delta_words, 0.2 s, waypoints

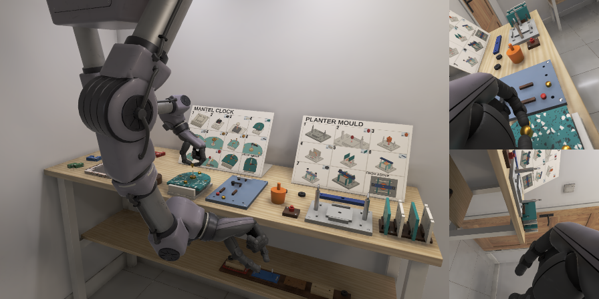R 95 460 638, 64 66 -40, 69 -25 68, 11, tips 15 28 124, 22 65 125, 5 43 74, -11 40 66, -27 38 59. L -110 409 1145, -6 99 -15, -99 -4 14, 3, tips 16 -33 108, 22 -57 109, 5 -44 67, -12 -42 59, -27 -39 54. Base. Camera 511, 1 28 96, 100 -2 0

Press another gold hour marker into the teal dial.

R right 0 tipaway 0 close 1t500500500i500500501m500500500r500500500l500500500 L right 0 tipaway 0 close 3t501497499i500502499m500500500r500500500l500500500 B501497558
